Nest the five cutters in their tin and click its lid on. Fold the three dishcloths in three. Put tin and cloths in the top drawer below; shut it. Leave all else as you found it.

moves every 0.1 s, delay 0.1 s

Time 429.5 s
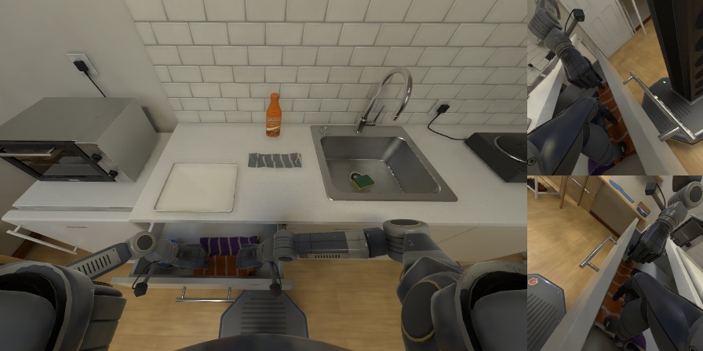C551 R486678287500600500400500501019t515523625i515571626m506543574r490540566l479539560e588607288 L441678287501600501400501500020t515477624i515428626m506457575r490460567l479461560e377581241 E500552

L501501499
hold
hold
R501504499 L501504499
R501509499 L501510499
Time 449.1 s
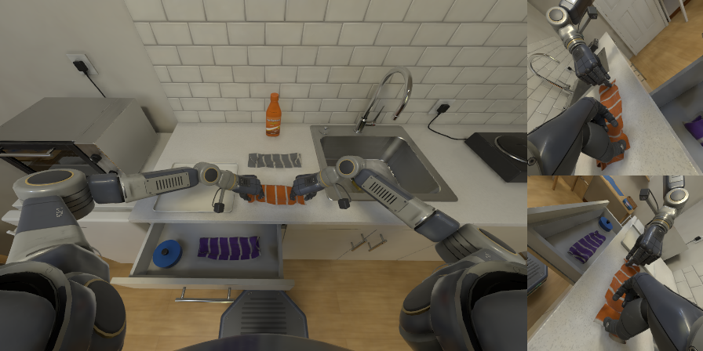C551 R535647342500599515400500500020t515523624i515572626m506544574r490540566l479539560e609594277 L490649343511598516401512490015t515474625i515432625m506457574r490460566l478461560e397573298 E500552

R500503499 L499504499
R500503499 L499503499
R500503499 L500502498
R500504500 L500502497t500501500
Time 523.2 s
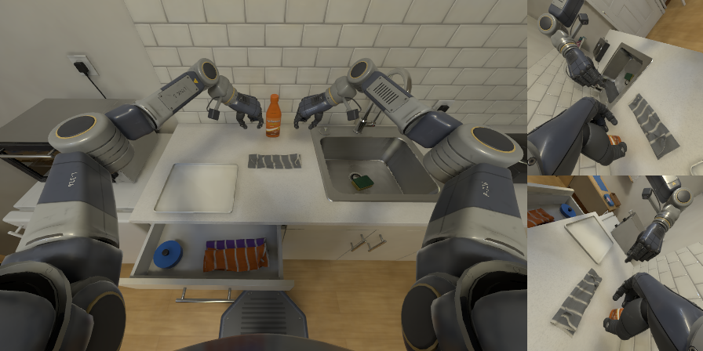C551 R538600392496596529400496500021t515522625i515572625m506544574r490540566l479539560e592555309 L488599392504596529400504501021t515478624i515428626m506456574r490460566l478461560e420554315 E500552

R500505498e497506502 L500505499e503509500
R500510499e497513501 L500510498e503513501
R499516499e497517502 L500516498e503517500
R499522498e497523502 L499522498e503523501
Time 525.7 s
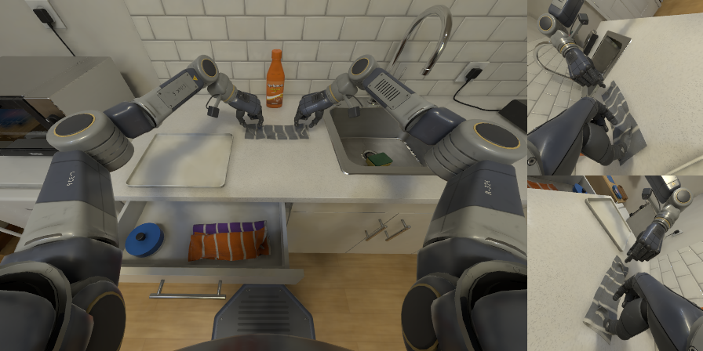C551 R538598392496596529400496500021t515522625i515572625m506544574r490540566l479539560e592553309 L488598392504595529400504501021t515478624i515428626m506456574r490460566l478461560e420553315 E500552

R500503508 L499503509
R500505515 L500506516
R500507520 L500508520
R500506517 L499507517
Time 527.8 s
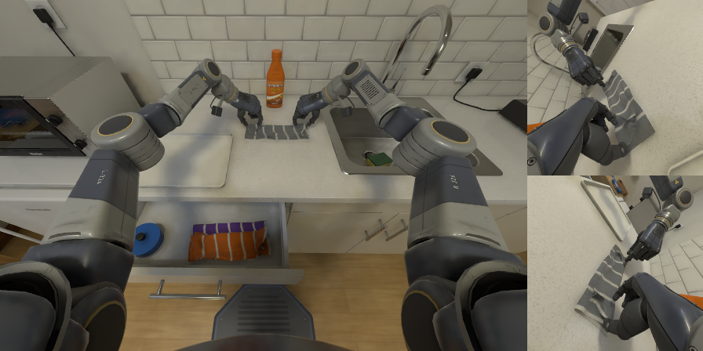C551 R538604402497595530400497501021t515522625i515572625m506544574r490540566l479539560e580557315 L488604403504596529400504501021t515478624i515428626m506456574r490460566l478461560e434556319 E500552

R500509498 L499510498
R500508498 L499508498
R500506498 L499505498
R499503498 L499503498
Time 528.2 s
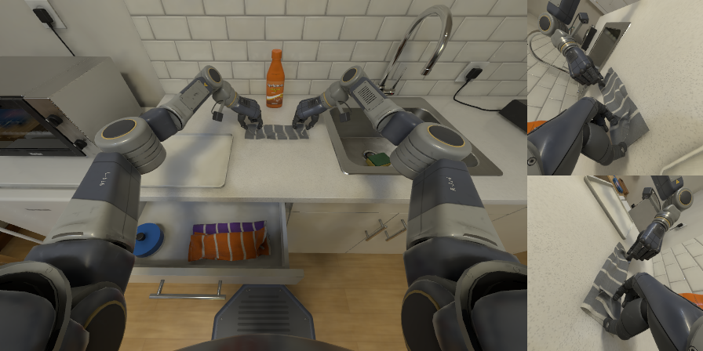C551 R539608402497595530400497501021t515522625i515572625m506544574r490540566l479539560e580559315 L488608403504596529400504501021t515478624i515428626m506456574r490460566l478461560e434559319 E500552

R499503498t501500499 L499502498
hold
L500503499
Rt502500500 Lt501501501
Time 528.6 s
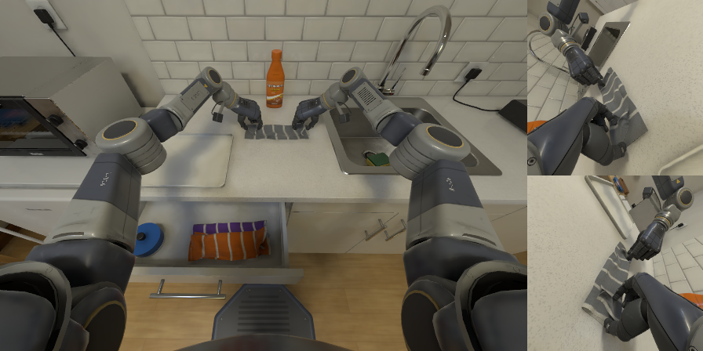C551 R539608403497595530400497501021t514521624i515572625m506544574r490540566l479539560e580560315 L488608403504595530400504501021t514478624i515428626m506456574r490460566l478461560e434559319 E500552

Lt501501501
hold
Rt502503501i500496500 Lt501496500i500505499
R498502499t501504501i500495500 L500503499t501495500i500506500
R497502499i500495500 L502503499t501495500
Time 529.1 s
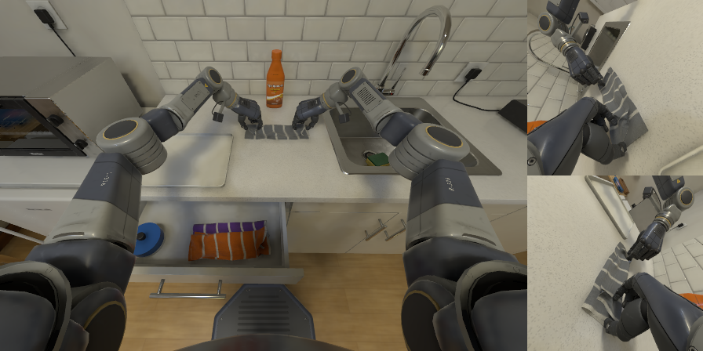C551 R538608403497595530400497501021t514521624i515572625m506544574r490540566l479539560e580560316 L488608403504595530400504500020t514478625i515429625m506456574r490460566l478461560e434559319 E500552

R496503499t501506500i500495500 L504503499500500499500t501494500i500504500
R496503499t502507500i500495500 L504503498t501494500i500506500
R496503499t502508500i500494500 L504503498t501494500i500506500
R496503498t502508500i500494500 L504503498t502493500i501505500
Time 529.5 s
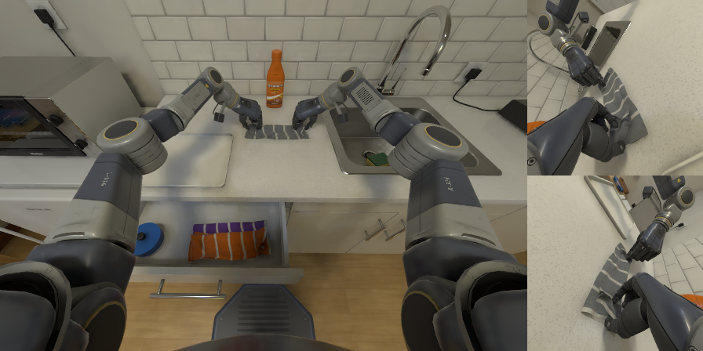C551 R537608403498595530400497501015t513524625i515565626m506543574r490540566l479539560e580560316 L489608403504595530400504500013t513474625i515436626m507456574r490460566l478461560e434559319 E500552

R496503498t502508499i500494500 L504503498t502492500i501507500
R497503499t503509499i501494500 L504503498t502492499i501506500
R497503499t502508499i501493499 L504503498t502491499i501507500
R497503498i501493500 L503503498t502492499i501507499
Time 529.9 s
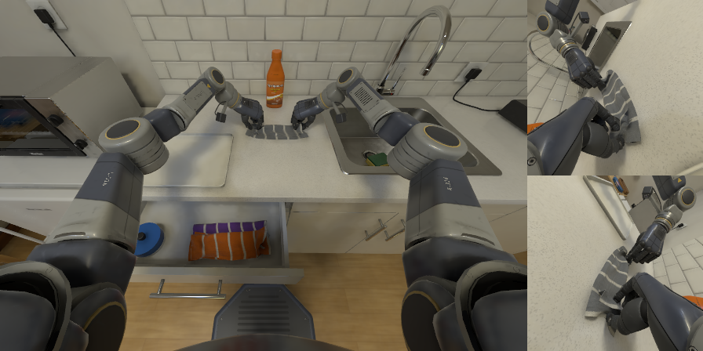C551 R536608403497595530400497501004t513532625i516559626m506544574r490540566l479539560e579560316 L490608403504595530400504500003t514467625i516443626m507456574r490460566l478461560e435559319 E500552

R497503498t502506500i501493500 L503503498i501507499
R497503498t501505500i501493499 L502503498t501495500i501506499
Rt501506500i501493498e496497502 L501503498t501494500i501506499
Rt501504499i500497499 L501503498t501493499
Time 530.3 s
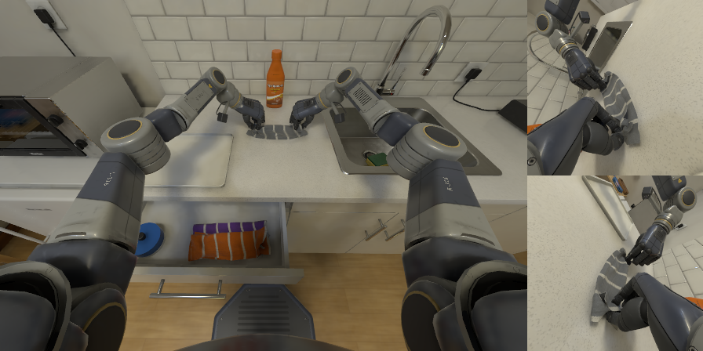C551 R535608403497595530400497501000t513534625i516553626m506544574r490540566l479539560e579560316 L491608403504595530400505500000t514464625i517448626m506456574r490460566l478461560e436559320 E500552

Rt502514496i502488496m500500499r500500499l500500499 Lt502488496i502510496m500500499l501500499
Rt504522492i504479492m500500497r500500497l500500497 Lt503480492i503518492m500500497r500500497l501500497
Rt504528489i505474488l501500497 Lt504471488i505526487
R500503499m500500497r500500497 Lm500500497r500500497l501500497
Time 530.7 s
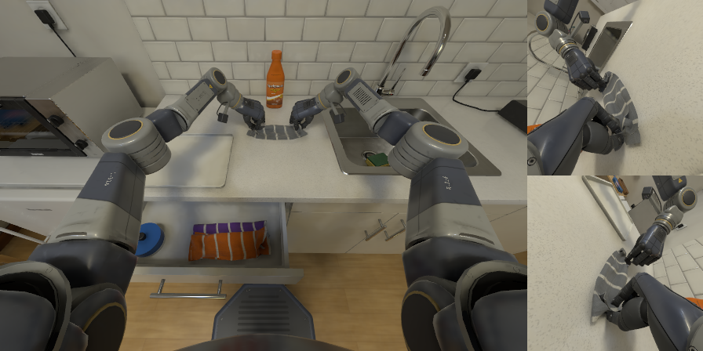C551 R535609403497595530400497501000t514535625i517551625m506544573r490540565l478539559e579559316 L491609403504595530400504500000t514464625i517450625m507456573r490460565l479461559e436559320 E500552

Rt504529489i505476488m500500497r500500497l501501498 Lm500500497r500500497l501500497
Rt504528489m500500497l501500498 Lm500500497r500500497
Rm500500497r500500497l500500498 L500502498m500500497r500500497l500500498
R500500499m500500497r500500497l500500498 L500500498m500500497r500500497l500500498
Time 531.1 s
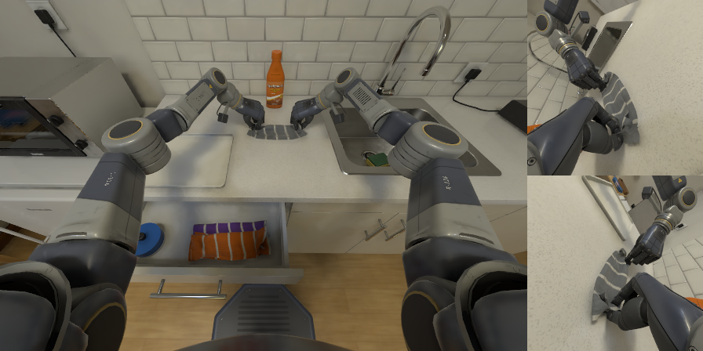C551 R535609403497595530400497501000t514536625i517551626m506544568r490540561l479540555e579559316 L491609403504595530400504500000t514463625i517449626m507456569r491460560l480461555e436559320 E500552

R500496498m500500497l500500498 L500496498m500500497l500499498
R499491497m500500497r500501497l500501498 L500490497m500500497r499499498
R499484496499500500500t503521493i503481492m500500497l500501498 L500484495t503479493i504520492m500500497l500499499
R499481494t502515495i502487495m500501498 L500482494499500500500t502484496i502514495l500499499
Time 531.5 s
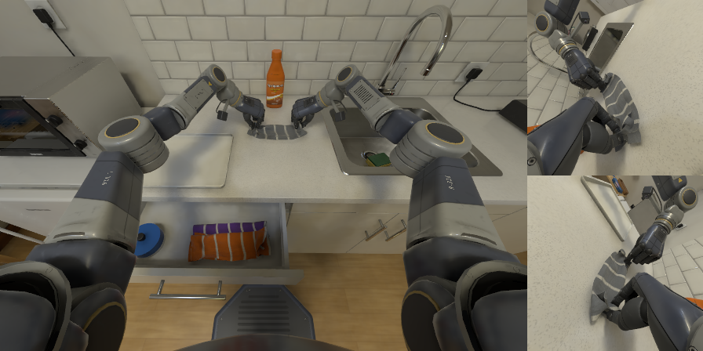C551 R534606402497595530400497501000t514536625i517551626m506544564r490541558l479540553e579558315 L491606402504595529400504500000t514463625i517449626m507456565r490460558l479460552e435558319 E500552

R499482494498500500500r500501499l500501499 L500482494498500500500t502484495m500499498r500499499
R500483495497500501500l500501499 L500483495497500500500l500499499
R499484495r499501499 L500484495r500499499
R500488496498500500500r499501499 L500488495498500500500r500498499
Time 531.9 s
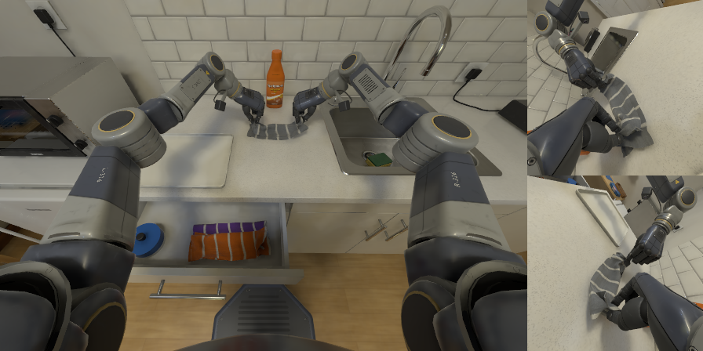C551 R534599401497596527400496501000t514536625i516552626m506545563r490542557l478541551e579554315 L491599401504596527400504500000t514463626i517449626m507455563r490459557l478459551e436554319 E500552

R500492496r499502499 L499491496
R499496497
R500498498r500501500
hold
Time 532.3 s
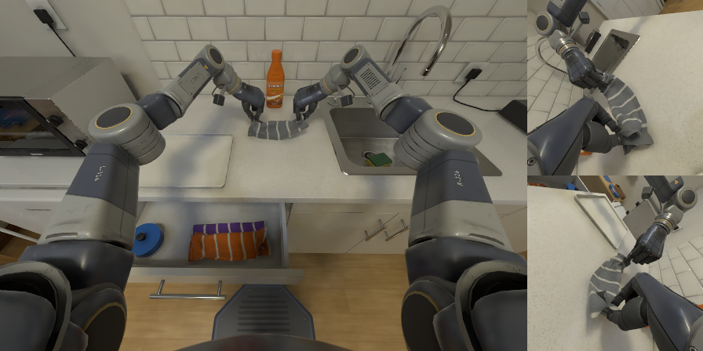C551 R534596400497597525400496501000t514536625i516552626m506545563r490543556l478542551e579552315 L491595400504597525400504500000t514463626i517449626m507455562r490457556l478459551e436552319 E500552

hold
R499502499 L498502498
R499505499501500500500 L497505499501500500500
R499509500502500500500 L495509501502500500500
R500512501503500500500 L494513502503500500500
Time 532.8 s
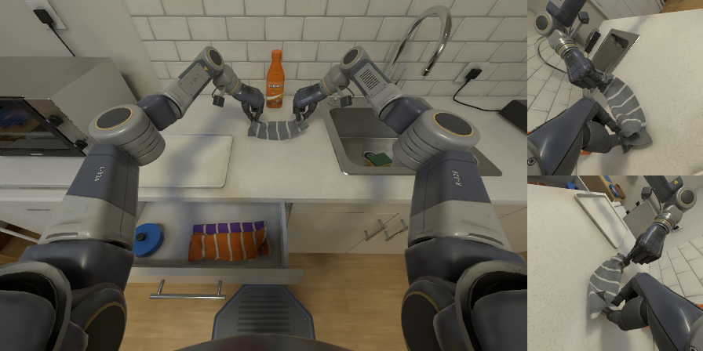C551 R534597400497597526400496501000t514536625i516552626m506545563r490543556l478542551e579553315 L491597400504597525400504500000t514463626i517449626m507455562r490457556l478459551e435553319 E500552

R501513502 L493514502503500500500
R500513502502500500500 L493514501502500500500
R499513501 L492513501
R500512500501500500500 L491512501501500500500
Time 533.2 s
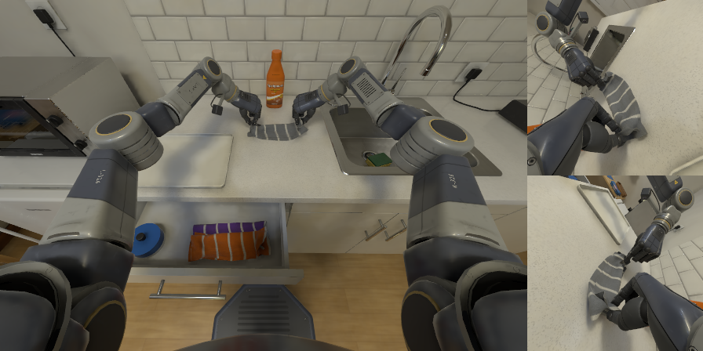C551 R534602401496596528400496501000t514536625i516552626m506545563r490543556l478542551e579557315 L489602402504596529400504500000t514463626i517449626m507455562r490457556l478459551e433556319 E500552

R500510499 L493509500
R500506499 L495505499
L498502498
R499500498
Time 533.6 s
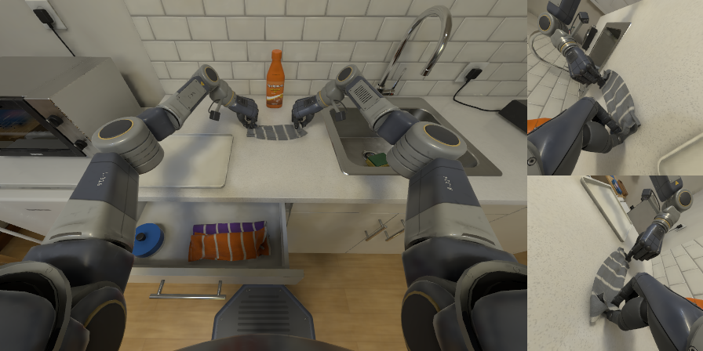C551 R535607402496595529400496501000t514536625i516552626m506545563r490543556l478542551e579559315 L485607403504595530400504500000t514463626i517449626m507455562r490457556l478459551e432559318 E500552

hold
hold
L498499498t502485495
L497499498t502492497i501506498m500501503r500501502l500500501
L496498498t501505499i499491500m500502507r500501503l501501503
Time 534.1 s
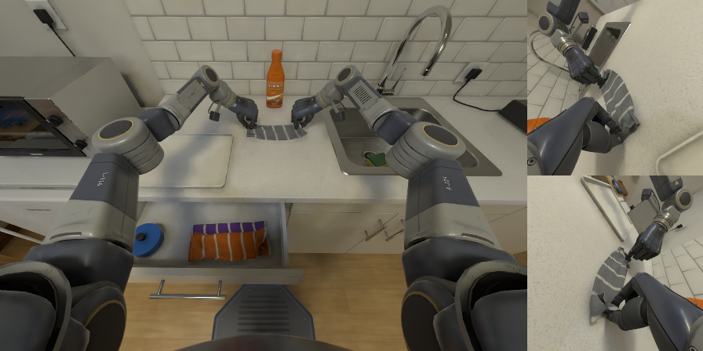C551 R534607402496595529400496501000t514536625i516552626m506545563r490543556l478542551e578559316 L485608403504595530400504500000t514463626i517449626m507455562r490457556l478459551e432559318 E500552

L496498498t501514499i498477501m500500508r500502508l501502507
L497498498t501517499i498479499m500499507r500501505l500501504
L497497498t500512500i499487499m500500502
L497497498t500505500i500497499m500500502r500500502l500500502
